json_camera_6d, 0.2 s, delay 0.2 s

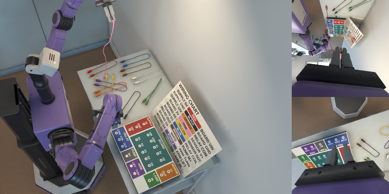R -162 137 1406, -6 53 85, -32 -81 49, 22. L -161 -366 1303, 28 90 32, 93 -34 14, 10. Base. Camera 1454, 6 -53 -84
{"right": {"position": [-0.162, 0.137, 1.406], "rotation": [-0.945, 0.239, -0.222, -0.320, -0.813, 0.486], "gripper": 0.022}, "left": {"position": [-0.161, -0.366, 1.303], "rotation": [-0.232, -0.259, 0.938, 0.930, -0.341, 0.136], "gripper": 0.010}, "base": [0.000, 0.000, 0.000]}

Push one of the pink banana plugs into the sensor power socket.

{"right": {"position": [-0.162, 0.137, 1.406], "rotation": [-0.945, 0.239, -0.222, -0.320, -0.813, 0.487], "gripper": 0.022}, "left": {"position": [-0.200, -0.363, 1.300], "rotation": [-0.270, -0.201, 0.942, 0.946, -0.238, 0.220], "gripper": 0.000}, "base": [0.000, 0.000, 0.000]}
